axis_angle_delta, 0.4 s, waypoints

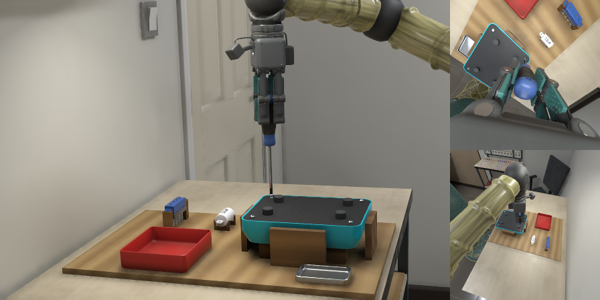R 676 -39 1112, 0 0 -100, 38 -93 0, 31. Base. Camera 395 1362 1339, 25 -95 -20, -97 -25 -4

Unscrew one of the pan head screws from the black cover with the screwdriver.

position: 0.1 0.0 -0.2; rotation: 0.01 0.03 1.00 6.3; gripper: 0.0
